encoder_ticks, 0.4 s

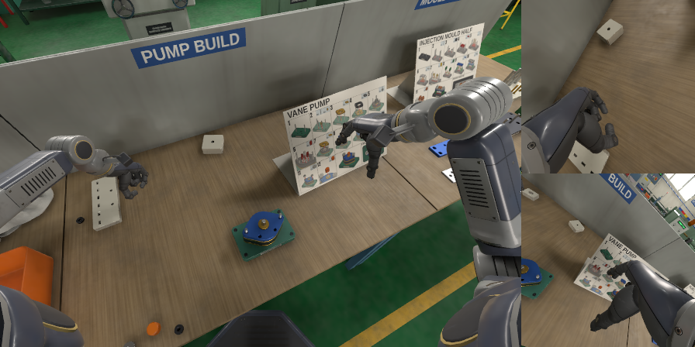R joints 56 56 -53 114 58 -97 10, 463 -220 301, 0 0 -100, 92 39 0, 95, tips 15 -8 124, 23 102 125, 6 102 125, -10 40 66, -21 39 59. L joints 67 74 -101 72 85 -58 -1, 494 378 91, -35 -7 -94, -93 16 33, 10, tips 17 -29 105, 18 -64 105, 6 -43 72, -10 -40 65, -21 -39 59. Torso joints 654. Base. Head 0 53. Camera 108 1 707, 60 0 -80, 0 -100 0
2687,2688,1447,3348,2703,944,2162,95,15,-8,124,23,102,125,6,102,125,-10,40,66,-21,39,59,2813,2889,901,2867,3019,1393,2032,10,17,-29,105,18,-64,105,6,-43,72,-10,-40,65,-21,-39,59,654,0,0,2048,2048,2652

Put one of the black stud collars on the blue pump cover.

2686,2690,1448,3347,2704,943,2162,95,15,-8,125,23,102,126,6,102,125,-10,40,66,-21,39,60,2970,2834,962,2771,3090,1454,1720,17,17,-25,106,17,-69,108,6,-44,74,-10,-40,66,-20,-39,60,653,0,0,2048,2048,2651
